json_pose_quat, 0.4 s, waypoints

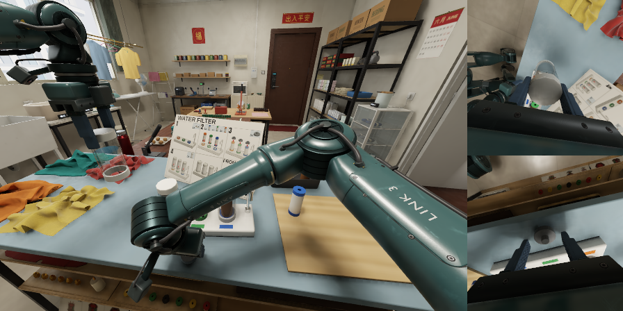R 372 88 29, 33 -7 -94, 20 98 0, 63. L 494 269 298, 0 0 -100, 100 -4 0, 55. Base. Head -5 28. Camera 120 -8 432, 88 -8 -46, -9 -100 0
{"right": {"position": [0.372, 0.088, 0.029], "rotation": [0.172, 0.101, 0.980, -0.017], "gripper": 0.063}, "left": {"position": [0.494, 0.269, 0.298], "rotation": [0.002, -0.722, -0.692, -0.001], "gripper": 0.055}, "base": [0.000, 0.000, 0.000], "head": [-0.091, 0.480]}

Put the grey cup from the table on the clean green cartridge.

{"right": {"position": [0.378, 0.087, 0.017], "rotation": [0.173, 0.101, 0.980, -0.017]}, "left": {"gripper": 0.045}}
